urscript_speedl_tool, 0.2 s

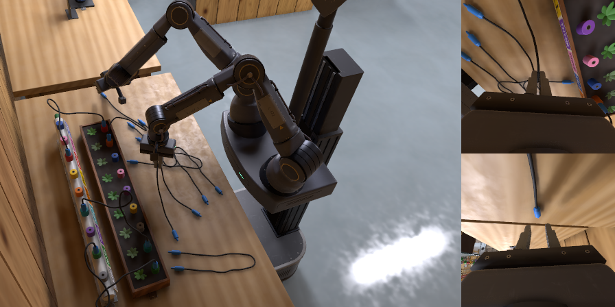R -360 1272 1362, -43 77 48, -74 0 -67, 29. L -94 1221 950, 1 100 0, -99 1 12, 4. Base. Camera 1326, 10 76 64, 99 -13 0

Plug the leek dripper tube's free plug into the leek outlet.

speedl(in_tool([-0.003, -0.001, 0.000, 0.00, 0.00, 0.00]), a=5) # right
rq_move(187) # right
speedl(in_tool([-0.074, 0.089, 0.211, 0.00, 0.00, 0.00]), a=5) # left
rq_move(240) # left
set_base([0.000, 0.000, 0.00])
